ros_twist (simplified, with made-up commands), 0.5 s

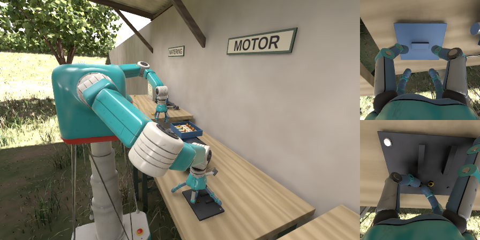R 360 -397 767, -1 1 -100, -62 -78 0, 5, tips 0 -9 111, 99 0 105, 0 10 111, -95 0 109. L 383 214 895, 1 0 -100, 63 -78 1, 64, tips 0 38 123, 38 0 123, 0 -39 123, -38 0 123. Base. Camera 81 -885 1291, 35 88 -32, 93 -36 5

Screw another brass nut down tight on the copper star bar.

right_twist: {linear: {x: -0.001, y: 0.000, z: 0.013}, angular: {x: 0.00, y: 0.00, z: 0.00}}
right_gripper: {position: 0.000}
right_thumb: {thumb_x: 0.000, thumb_y: 0.000, thumb_z: 0.000}
right_index: {index_x: -0.006, index_y: 0.000, index_z: 0.005}
right_middle: {middle_x: 0.000, middle_y: 0.000, middle_z: 0.000}
right_ring: {ring_x: 0.000, ring_y: 0.000, ring_z: 0.000}
left_twist: {linear: {x: 0.000, y: 0.000, z: 0.000}, angular: {x: 0.00, y: 0.00, z: 0.00}}
left_gripper: {position: 0.064}
left_thumb: {thumb_x: 0.000, thumb_y: 0.000, thumb_z: 0.000}
left_index: {index_x: 0.000, index_y: 0.000, index_z: 0.000}
left_middle: {middle_x: 0.000, middle_y: 0.000, middle_z: 0.000}
left_ring: {ring_x: 0.000, ring_y: 0.000, ring_z: 0.000}
cmd_vel: {linear: {x: 0.000, y: 0.000}, angular: {z: 0.000}}
